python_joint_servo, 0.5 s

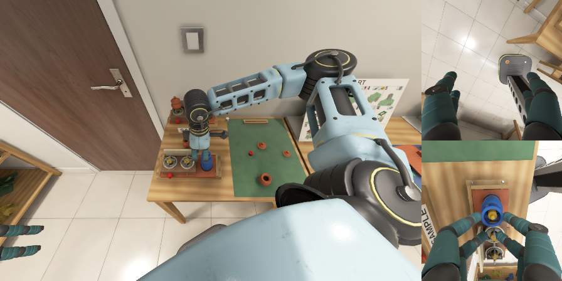R joints 101 47 -107 122 -88 78 103, 384 -137 137, -1 1 -100, -88 48 1, 32, tips 19 -23 131, 19 25 131, -19 15 129, -19 -15 129. L joints 142 98 -117 139 -76 110 -45, 292 331 258, 0 0 -100, 0 -100 0, 112, tips 19 66 131, 19 -66 131, -19 -66 131, -19 66 131. Torso joints 701. Base. Head -28 53. Camera 118 -34 591, 53 -29 -80, -47 -88 0
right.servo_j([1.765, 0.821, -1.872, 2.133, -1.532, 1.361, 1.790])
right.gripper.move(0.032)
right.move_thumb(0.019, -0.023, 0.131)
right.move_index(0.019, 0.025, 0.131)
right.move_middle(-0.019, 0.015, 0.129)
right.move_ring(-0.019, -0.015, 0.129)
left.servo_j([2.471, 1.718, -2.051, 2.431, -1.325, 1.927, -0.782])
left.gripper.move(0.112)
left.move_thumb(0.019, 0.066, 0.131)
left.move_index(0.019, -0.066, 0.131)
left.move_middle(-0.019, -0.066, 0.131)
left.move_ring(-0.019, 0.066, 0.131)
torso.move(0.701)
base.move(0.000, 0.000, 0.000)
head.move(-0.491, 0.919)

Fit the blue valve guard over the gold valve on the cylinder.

right.servo_j([1.760, 0.821, -1.874, 2.132, -1.538, 1.356, 1.789])
right.gripper.move(0.037)
right.move_thumb(0.019, -0.027, 0.131)
right.move_index(0.019, 0.028, 0.131)
right.move_middle(-0.019, 0.018, 0.129)
right.move_ring(-0.019, -0.018, 0.129)
left.servo_j([2.471, 1.717, -2.051, 2.430, -1.325, 1.926, -0.782])
